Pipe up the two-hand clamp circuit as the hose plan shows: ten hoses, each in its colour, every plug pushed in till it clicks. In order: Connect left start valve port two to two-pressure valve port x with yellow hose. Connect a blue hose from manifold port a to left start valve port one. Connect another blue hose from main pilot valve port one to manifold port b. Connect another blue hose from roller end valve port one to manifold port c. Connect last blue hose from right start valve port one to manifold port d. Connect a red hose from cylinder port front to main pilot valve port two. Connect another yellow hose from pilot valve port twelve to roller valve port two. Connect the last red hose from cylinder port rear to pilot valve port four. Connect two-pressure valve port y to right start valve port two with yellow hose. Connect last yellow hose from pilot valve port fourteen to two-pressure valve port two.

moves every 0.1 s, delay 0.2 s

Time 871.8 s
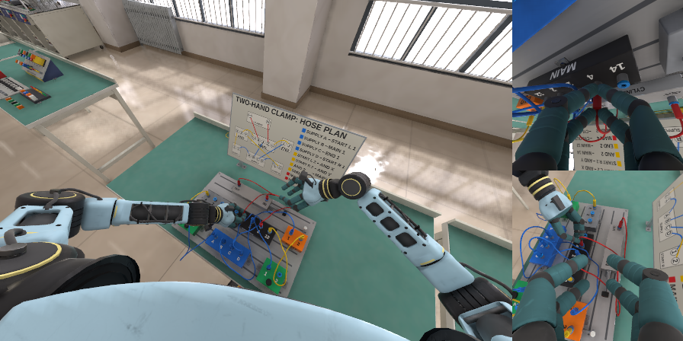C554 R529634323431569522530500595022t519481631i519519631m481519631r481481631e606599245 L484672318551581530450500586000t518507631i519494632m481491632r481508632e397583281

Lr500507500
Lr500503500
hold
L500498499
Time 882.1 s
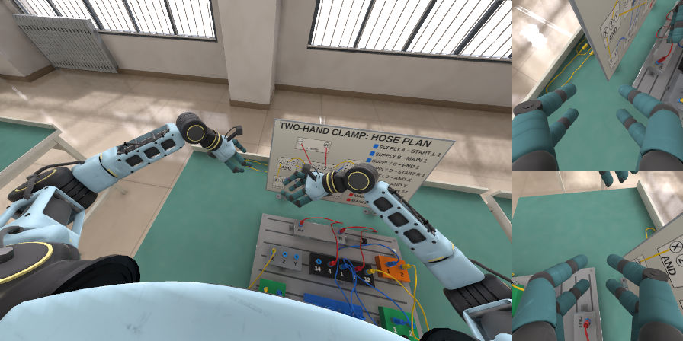C554 R529623323431569522530500595022t519481631i519519631m481519631r481481631e608596247 L488616350554582520534500406051t518534631i519466631m481466631r481534631e400577290

R500499499e502518507 Le501517505
Re502518508 Le501517505
Re502519508 Le502518505
Re501519509 Le502518505
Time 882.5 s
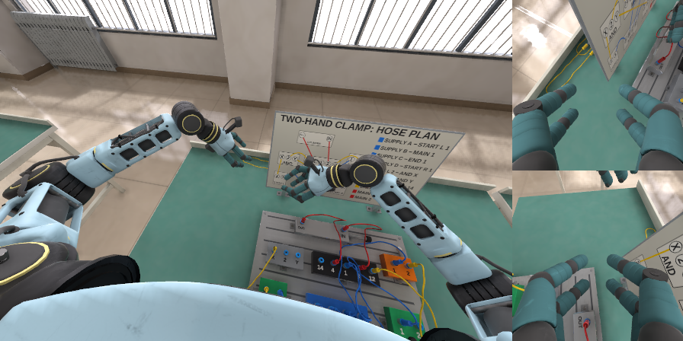C554 R529615323431569522530500595022t519481631i519519631m481519631r481481631e609594249 L488608350554582520534500406051t518534631i519466631m481466631r481534631e400574292

Re501519509 L500499499e502518505
Re501519509 Le503518506
Re501519510 Le503518506
Re500519510 Le504519506
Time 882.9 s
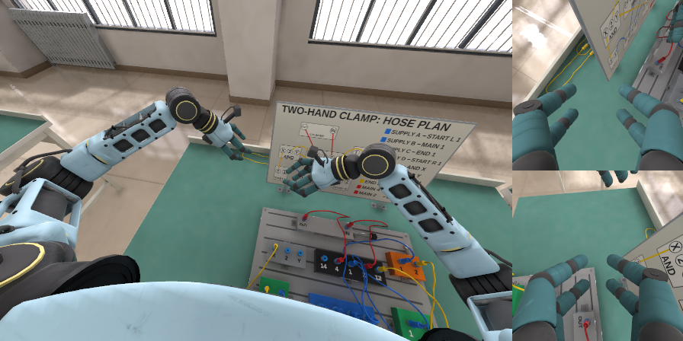C554 R529605323431569522530500595022t519481631i519519631m481519631r481481631e609592252 L488599350554582520534500406051t518534631i519466631m481466631r481534631e400571293

Re500518510 Le504518506
Re500517510 Le504517506
Re499517511 Le504517506
Re499517511 Le504517507
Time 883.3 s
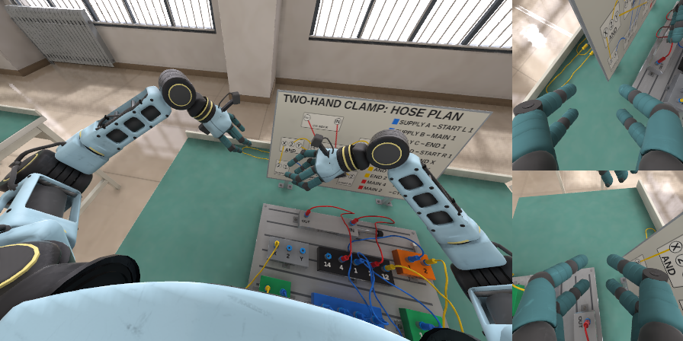C554 R529596323431569522530500595022t519481631i519519631m481519631r481481631e610590255 L488590350554582520534500406051t518534631i519466631m481466631r481534631e401569295

Re499517511 Le505517507
Re499517511 Le505517507
Re498517512 Le505517507
Re498517512 Le506517507
